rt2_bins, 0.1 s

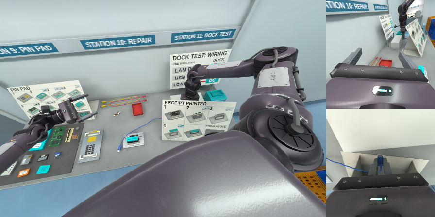R 414 -420 105, -6 3 -100, -37 -93 -1, 15. L 621 122 277, 9 -99 -7, -96 -7 -28, 110. Base. Camera 117 -38 753, 48 -29 -83, -51 -86 0

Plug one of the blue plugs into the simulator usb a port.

0 128 127 128 128 128 128 255 128 128 128 128 128 128 0 128 128 128
